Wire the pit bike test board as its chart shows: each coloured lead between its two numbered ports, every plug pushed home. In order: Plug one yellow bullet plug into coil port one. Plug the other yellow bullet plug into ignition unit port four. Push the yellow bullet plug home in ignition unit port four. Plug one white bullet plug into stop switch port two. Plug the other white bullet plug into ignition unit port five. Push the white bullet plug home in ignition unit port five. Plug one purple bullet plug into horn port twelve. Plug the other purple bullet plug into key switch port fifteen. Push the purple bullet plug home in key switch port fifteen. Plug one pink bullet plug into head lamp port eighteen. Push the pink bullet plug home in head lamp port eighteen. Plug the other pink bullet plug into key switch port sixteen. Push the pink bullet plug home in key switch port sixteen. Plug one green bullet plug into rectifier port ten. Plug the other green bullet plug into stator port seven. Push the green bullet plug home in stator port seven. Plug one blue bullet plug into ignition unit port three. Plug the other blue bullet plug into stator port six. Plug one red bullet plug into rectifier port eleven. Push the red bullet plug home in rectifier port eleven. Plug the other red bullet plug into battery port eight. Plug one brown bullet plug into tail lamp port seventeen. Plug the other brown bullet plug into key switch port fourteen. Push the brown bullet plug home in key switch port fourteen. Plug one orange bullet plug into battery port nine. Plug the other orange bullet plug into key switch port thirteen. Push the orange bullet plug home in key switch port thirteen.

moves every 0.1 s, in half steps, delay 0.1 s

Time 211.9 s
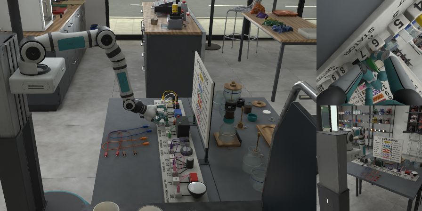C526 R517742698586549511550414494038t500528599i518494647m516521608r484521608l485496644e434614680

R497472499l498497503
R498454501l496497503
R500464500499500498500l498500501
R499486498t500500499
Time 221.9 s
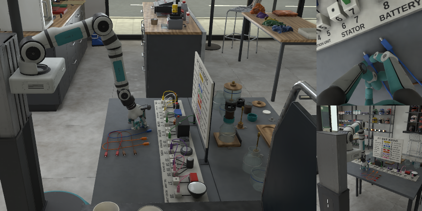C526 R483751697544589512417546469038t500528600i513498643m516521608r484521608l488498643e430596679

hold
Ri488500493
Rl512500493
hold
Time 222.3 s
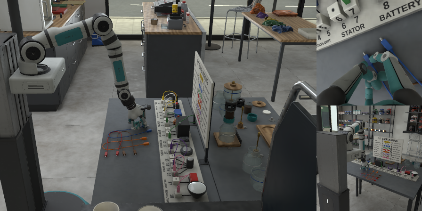C526 R483751697544589512417546469038t500528599i512498643m516521608r484521608l488498642e430596679

hold
R499482498
R499460498499498498500
R500428500494492494500
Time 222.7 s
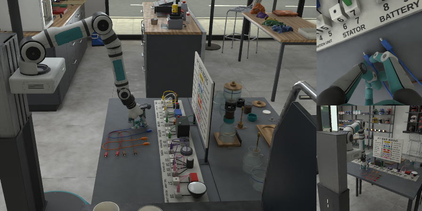C526 R483748697544589512417546469039t500528599i512498643m516521608r484521608l489498642e430595679

R501402502490482492500
R505382504482468491500
R509372506476458489500
R513368508475452490500
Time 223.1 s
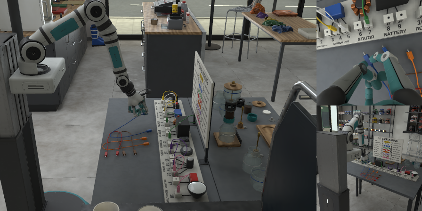C526 R484726698548587511427547450038t500528600i512498643m516521608r484521608l489498642e423579677

R513368508476452489500
R513372508479454490500
R514378507482456491500
R514376507483454489500
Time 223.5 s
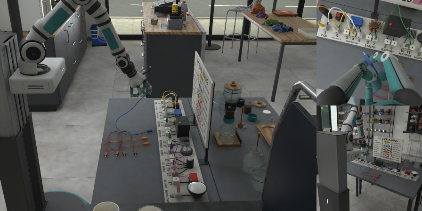C526 R488694701551585515458540418039t500528599i512498643m516521608r484521608l489498642e405555670

R514372507485452488500
R513374506487454487500
R511380505487456484500
R511382505489456483500
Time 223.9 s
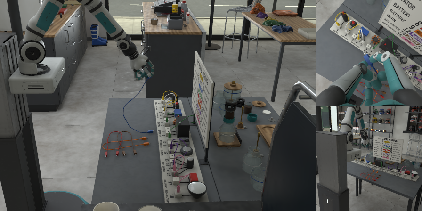C526 R491670703552582523488533406038t500528600i512498643m516521608r484521608l489498642e394546665

R508378504488454482500
R499374503486452478500
R489376502483452475500
R476392504483458475500
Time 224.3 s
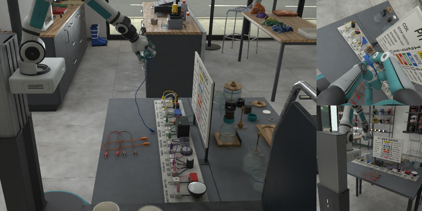C526 R492643704555577533526522406039t500528599i512498643m516521608r484521608l489497642e379539658

R462414508483464475500
R454444511485470481500
R453472512487476487500
R454490511489478491500
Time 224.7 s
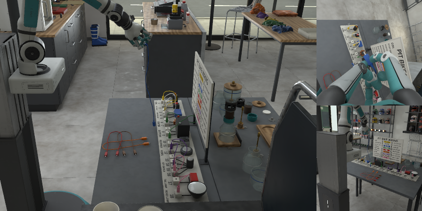C526 R484627707557572539552505415038t500528600i512498643m516521608r484521608l489497642e364535653

R454496511490480492500
R453498512488480493500
R450498511487478492500
R450498511489478491500
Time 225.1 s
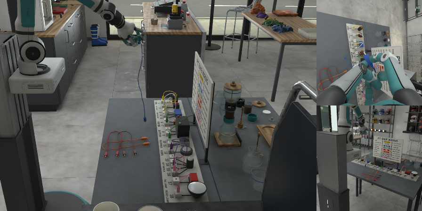C526 R474627710556572541565494424039t500528599i512498643m516521608r484521608l489497642e356534651

R453498512490478492500
R453508512487476494500
R454526514485474496500
R460552512482476498500
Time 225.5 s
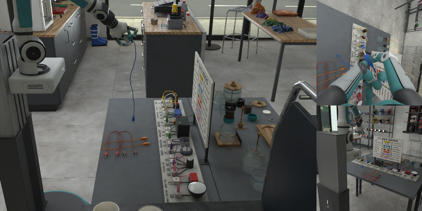C526 R463628713552573544577482438039t500528599i512498643m516521608r484521608l489497642e349534648

R465584509479480502500
R479604509479486502500
R498614511482494498500
R515602512482500495500
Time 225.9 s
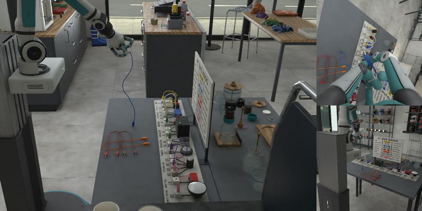C526 R457651716548579538584473452039t500528599i512498643m516521608r484521608l489497642e361534655

R526578514486500493500
R532560515487500492500
R539558515486502490500
R552570523481504486500
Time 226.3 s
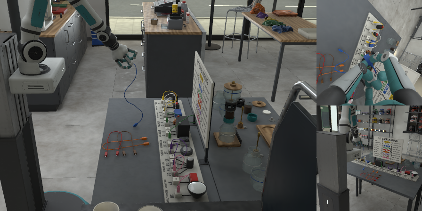C526 R464665719552580530582464455039t500528599i512498643m516521608r484521608l489497642e373537663

R564582532478504481500
R566588535474504479500
R566584535473504477500
R565582534472504475500
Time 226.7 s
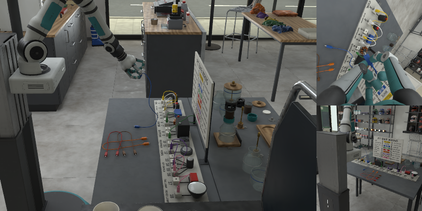C526 R480686727564575512573443463038t500528600i512498643m516521608r484521608l489497642e395554684

R565580534470506477500
R563578533471508478500
R560576532474510479500
R556572530475510480500
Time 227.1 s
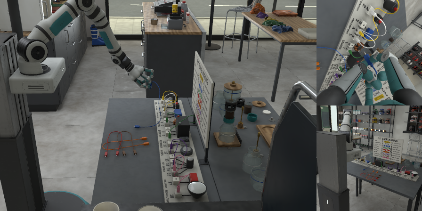C526 R495704734576565493561425473039t500528599i512498643m516521608r484521608l489497642e407577701

R553568530476508482500
R551562526480508484500
R547558524487510487500
R543550522493508490500
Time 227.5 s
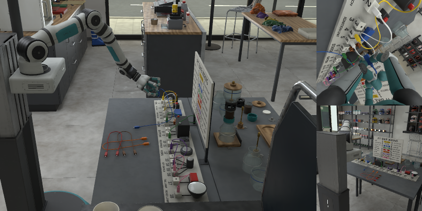C526 R506719740581554477551416482038t500528600i512498643m516521608r484521608l489497642e412603710

R535542517497504492500
R527528511
R513514506502500496500
R506502501
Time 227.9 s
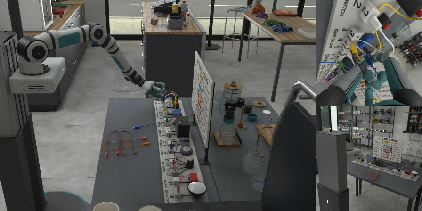C526 R512726743582551475548414482039t500528599i512498643m516521608r484521608l489497642e413615712

hold
hold
R499502498
R502520499497500499500
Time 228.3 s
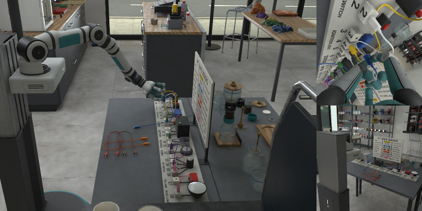C526 R513726743583550475547414481038t500528600i512498643m516521608r484521608l489497642e414617711

R504538499496500501500
R503540501
R500532500
R499524498
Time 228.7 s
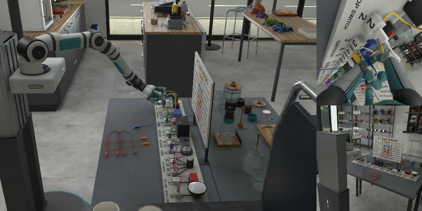C526 R514734743582550474547414483039t500528599i512498643m516521608r484521608l489497642e414625712

R498518497
R498514497
R499510498
R497512499
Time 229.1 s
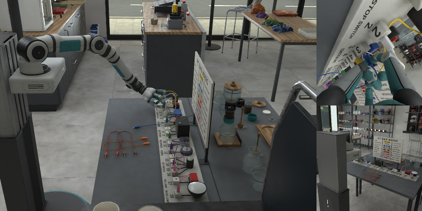C526 R514738743583550474547413483039t500528599i513499643m516521608r484521608l489498642e414630711

R498512497
R498508497
hold
hold
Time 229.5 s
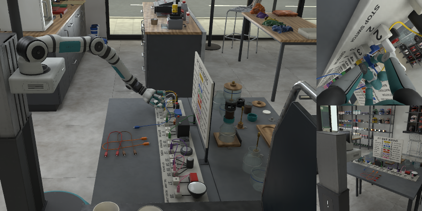C526 R513739744583550474547413483039t500528599i513500642m516521608r484521608l489501641e413632711

hold
hold
hold
hold
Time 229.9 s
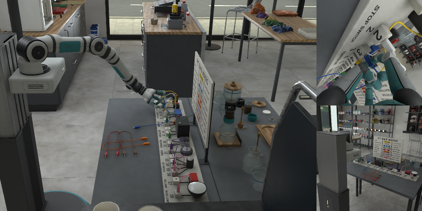C526 R513739744583550474547413483039t500528599i513500642m516521608r484521608l489501641e413632711

hold
hold
hold
hold
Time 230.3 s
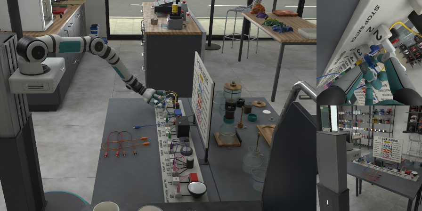C526 R513739744583550474547413483038t500528600i513500642m516521608r484521608l489501641e413632711

hold
hold
hold
hold
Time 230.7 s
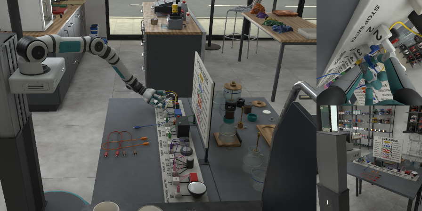C526 R513739744583550474547413483039t500528599i513500642m516521608r484521608l489501641e413632711

R498504494
R499504491500498500500
R501506490500490500500
R499510491498480501500
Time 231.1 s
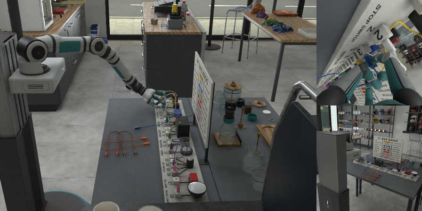C526 R514740743583550475547413484038t500528600i513501642m516521608r484521608l489501641e413632711

R499512491499476503500
R498512489501474502500
R498510489500472500500
R499510491500472500500
